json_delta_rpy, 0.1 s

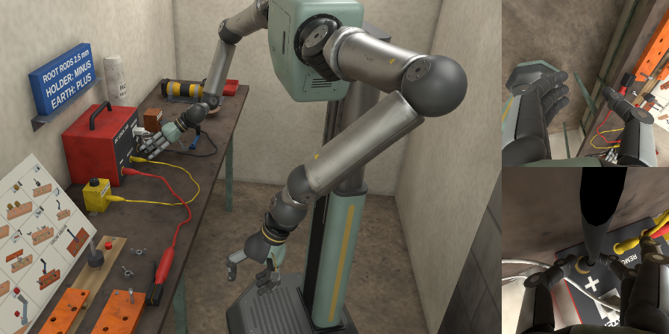R 536 -358 41, 83 13 -55, 8 93 35, 27, tips 0 -22 143, 23 85 142, 0 23 146, -23 87 141. L 304 471 141, 32 -12 -94, 93 -12 34, 51, tips 0 36 145, 23 -35 146, 0 -34 147, -23 -33 147. Base. Camera 462 1186 900, -18 -83 -53, -98 20 3

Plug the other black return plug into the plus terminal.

{"right": {"grip": 0.26, "thumb": {"thumb_x": 0.0, "thumb_y": 1.7, "thumb_z": 0.6}, "ring": {"ring_x": 0.0, "ring_y": 3.0, "ring_z": -3.2}}}
